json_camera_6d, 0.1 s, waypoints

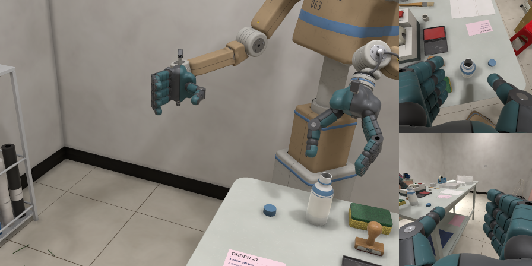R -71 -109 1272, -1 45 -89, -100 -5 -1, 89, tips 0 -59 180, 43 56 184, 14 56 184, -14 56 184, -43 56 184. L 337 55 986, -36 92 -13, -86 -27 43, 93, tips 0 63 181, 43 -56 184, 14 -56 184, -14 -56 184, -43 -56 184. Camera 638, 5 -89 -45
{"right": {"position": [-0.071, -0.109, 1.272], "rotation": [0.047, -0.891, -0.451, -0.999, -0.047, -0.011], "gripper": 0.089, "thumb": [0.000, -0.059, 0.180], "index": [0.043, 0.056, 0.184], "middle": [0.014, 0.056, 0.184], "ring": [-0.014, 0.056, 0.184], "little": [-0.043, 0.056, 0.184]}, "left": {"position": [0.337, 0.055, 0.986], "rotation": [-0.360, -0.267, -0.894, -0.861, -0.275, 0.429], "gripper": 0.093, "thumb": [0.000, 0.063, 0.181], "index": [0.043, -0.056, 0.184], "middle": [0.014, -0.056, 0.184], "ring": [-0.014, -0.056, 0.184], "little": [-0.043, -0.056, 0.184]}}

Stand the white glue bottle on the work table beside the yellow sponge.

{"right": {"position": [-0.071, -0.108, 1.271], "rotation": [0.044, -0.890, -0.453, -0.999, -0.045, -0.009], "gripper": 0.090, "thumb": [0.000, -0.060, 0.180], "index": [0.043, 0.056, 0.184], "middle": [0.014, 0.057, 0.184], "ring": [-0.014, 0.056, 0.184], "little": [-0.043, 0.056, 0.184]}, "left": {"position": [0.354, -0.006, 0.980], "rotation": [-0.364, -0.263, -0.894, -0.860, -0.273, 0.431], "gripper": 0.090, "thumb": [0.000, 0.060, 0.181], "index": [0.043, -0.056, 0.184], "middle": [0.014, -0.056, 0.184], "ring": [-0.014, -0.056, 0.184], "little": [-0.043, -0.056, 0.184]}}
